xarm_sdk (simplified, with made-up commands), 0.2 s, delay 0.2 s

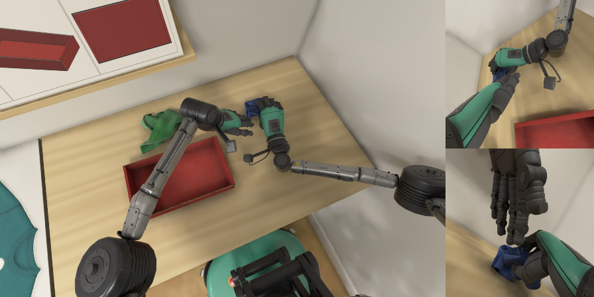R 633 -177 46, 80 -19 -57, 56 -11 82, 18, tips 16 31 124, 21 64 125, 4 63 125, -13 58 122, -28 60 109. L 554 -12 72, -5 17 -98, -26 95 18, 29, tips 56 -104 74, 26 -143 97, 4 -153 102, -17 -142 101, -39 -120 88. Base. Camera 300 103 676, 35 -14 -93, -38 -93 0
right.set_servo_cartesian([633.0, -176.8, 45.9, 125.1, 1.0, 77.3])
right.set_gripper_position(158)
right.move_thumb(15.6, 30.6, 123.9)
right.move_index(21.2, 64.0, 125.0)
right.move_middle(3.7, 63.0, 125.0)
right.move_ring(-12.7, 58.3, 121.8)
right.move_little(-27.5, 60.1, 109.3)
left.set_servo_cartesian([553.8, -12.3, 72.3, 169.7, -0.3, -164.7])
left.set_gripper_position(260)
left.move_thumb(55.7, -103.7, 74.2)
left.move_index(26.4, -143.3, 96.8)
left.move_middle(4.4, -152.9, 102.0)
left.move_ring(-17.1, -141.9, 101.4)
left.move_little(-39.3, -120.5, 88.4)
base.move(0.0, 0.0, 0.0)

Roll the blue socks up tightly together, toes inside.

right.set_servo_cartesian([637.3, -177.2, 43.9, 125.2, 1.0, 77.4])
right.set_gripper_position(147)
right.move_thumb(14.9, 32.1, 123.6)
right.move_index(21.2, 63.3, 125.3)
right.move_middle(3.7, 62.9, 125.0)
right.move_ring(-12.7, 58.1, 121.7)
right.move_little(-27.5, 60.0, 109.3)
left.set_servo_cartesian([557.6, -16.4, 68.8, 169.7, -0.3, -166.2])
left.set_gripper_position(264)
left.move_thumb(55.6, -103.6, 74.3)
left.move_index(26.4, -142.9, 97.1)
left.move_ring(-17.4, -144.9, 97.5)
left.move_little(-39.5, -122.9, 84.9)
base.move(0.0, 0.1, 0.0)
